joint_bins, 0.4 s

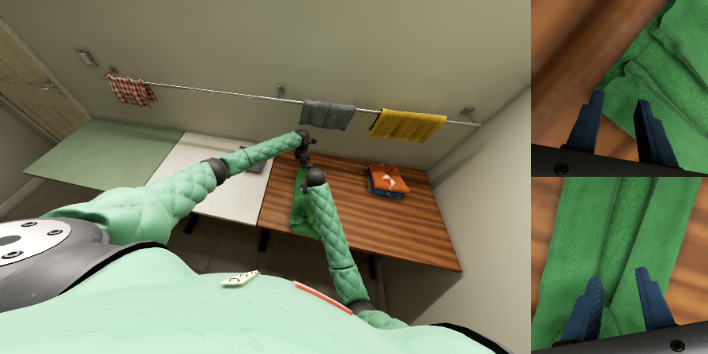R joints 6 7 -24 107 -4 -93 -7, 673 -96 96, 34 -7 -94, 47 -85 24, 31. L joints 48 12 -63 62 57 -77 -18, 867 -37 64, -3 -21 -98, -86 -50 14, 30. Torso joints 927. Base. Camera 135 17 896, 57 14 -81, 24 -97 0

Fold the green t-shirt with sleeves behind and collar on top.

148 140 131 110 169 129 83 80 132 131 114 135 118 132 92 77 128 128 128 128
